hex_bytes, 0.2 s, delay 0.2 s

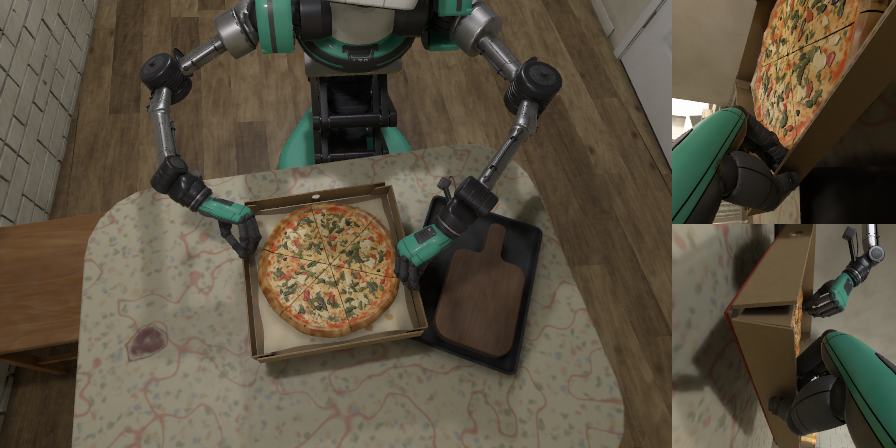R -181 895 355, 22 64 -73, 98 -13 17, 0, tips 16 37 124, 21 48 125, 3 50 124, -13 49 121, -28 49 109. L 170 892 297, 2 86 -50, 98 7 16, 0, tips 15 -37 124, 20 -49 124, 4 -49 125, -13 -49 122, -27 -49 109. Camera 1725, 1 90 43, 100 -1 0

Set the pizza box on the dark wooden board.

7AC9E98C57C58087C7FFF80080080080080080080080080080080080080080080079CA1380A7CD7EE7BDFE8800800800800800800800800800800800800800800800
